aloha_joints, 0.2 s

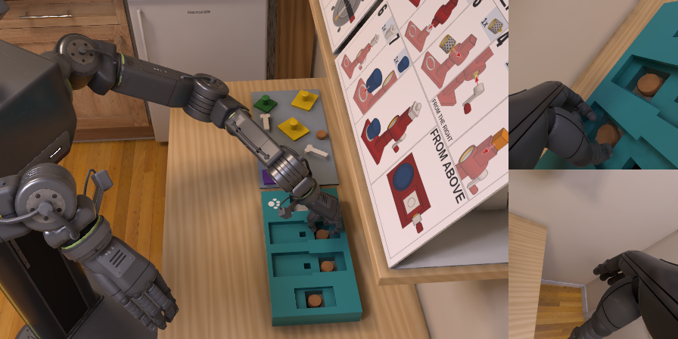R joints 140 40 -119 100 97 -68 56, 544 -165 414, 0 0 -100, 100 0 0, 81, tips 13 -10 103, 18 89 104, 3 90 105, -11 90 102, -24 88 86. L joints 50 39 -53 75 32 -65 50, 647 304 48, -1 0 -100, -95 -32 1, 20, tips 13 -17 104, 13 -62 105, 5 -37 62, -8 -34 55, -18 -33 49. Torso joints 806. Base. Camera 857 -400 1093, -32 57 -76, 87 49 0
[0.877, 0.687, -0.917, 1.308, 0.551, -1.138, 0.874, 0.25, 0.013, -0.017, 0.104, 0.013, -0.062, 0.105, 0.005, -0.037, 0.062, -0.008, -0.034, 0.055, -0.018, -0.033, 0.049, 2.450, 0.700, -2.079, 1.754, 1.690, -1.192, 0.985, 1.00, 0.013, -0.010, 0.103, 0.018, 0.089, 0.104, 0.003, 0.090, 0.105, -0.011, 0.090, 0.102, -0.024, 0.088, 0.086, 0.806, 0.000, 0.000, 0.000]

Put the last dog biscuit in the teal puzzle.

[0.897, 0.708, -0.903, 1.350, 0.571, -1.186, 0.869, 0.27, 0.013, -0.014, 0.104, 0.013, -0.064, 0.105, 0.005, -0.037, 0.062, -0.008, -0.034, 0.055, -0.017, -0.033, 0.049, 2.450, 0.700, -2.079, 1.755, 1.689, -1.192, 0.986, 1.00, 0.013, -0.010, 0.103, 0.018, 0.089, 0.104, 0.003, 0.090, 0.105, -0.011, 0.090, 0.102, -0.024, 0.088, 0.086, 0.806, 0.000, 0.000, 0.000]
